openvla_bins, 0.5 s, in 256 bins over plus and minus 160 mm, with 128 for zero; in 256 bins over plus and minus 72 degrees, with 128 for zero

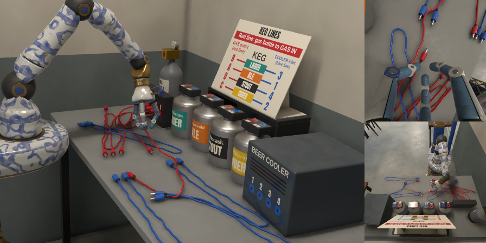R -136 16 1797, 11 99 -4, -91 8 -40, 22, tips 0 -19 146, 16 9 147, -17 9 147. Base. Camera 1478, 6 -94 -33

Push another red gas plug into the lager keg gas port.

128 138 131 128 128 128 40 128 128 128 128 128 128 128 128 128 128 128 128
